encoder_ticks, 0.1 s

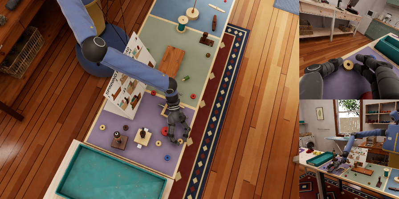R joints 92 28 -125 64 -43 -45 -125, 1145 -453 25, 70 -54 -47, -46 -84 27, 32, tips 0 -28 176, 15 28 178, -15 24 178. Torso joints 645. Base. Camera 1157 -827 1430, -20 30 -93, 78 63 3
3091,2364,621,2779,1559,1533,629,32,0,-28,176,15,28,178,-15,24,178,645,0,0,2048

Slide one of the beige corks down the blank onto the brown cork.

3090,2363,620,2777,1557,1536,627,11,0,-17,176,15,28,178,-15,15,178,645,0,0,2048
